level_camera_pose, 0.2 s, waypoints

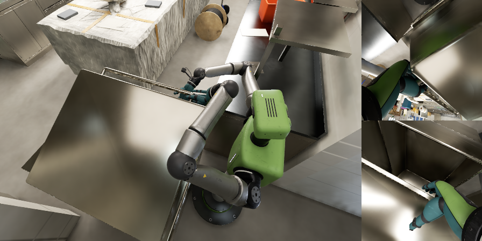R -37 781 652, -64 -16 -75, -15 99 -8, 96, tips 15 -12 123, 21 106 124, 4 106 125, -13 107 122, -28 104 102. L 42 628 537, -90 25 36, -35 -90 -26, 7, tips 15 -35 124, 21 -58 126, 4 -56 127, -13 -62 122, -28 -54 109. Camera 2007, 0 84 55, 100 0 0
R491695413436484425485599492096t500500500i500500500m500500500r500500500l500500500 L510657384410525536465410474007t500500500i500500500m500500500r500500500l500500500

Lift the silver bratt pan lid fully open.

L510657384410525536465410474003t500495500i500501500m500500499r500501500
